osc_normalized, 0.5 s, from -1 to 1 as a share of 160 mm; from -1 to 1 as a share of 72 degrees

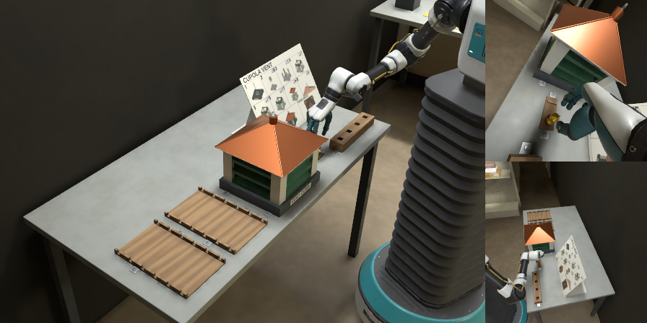R 360 -375 95, 0 0 -100, 99 12 0, 32, tips 15 24 124, 24 70 125, 6 70 126, -10 40 66, -22 39 60. Base. Camera 1499 984 1222, -41 -70 -58, -86 50 1

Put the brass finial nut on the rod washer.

[0.003, -0.010, -0.203, 0.000, 0.000, 0.003, 0.34, 0.000, 0.000, 0.000, 0.000, 0.000, 0.000, 0.000, 0.000, 0.000, 0.000, 0.000, 0.000, 0.000, 0.000, 0.000, 0.000, 0.000, 0.000]
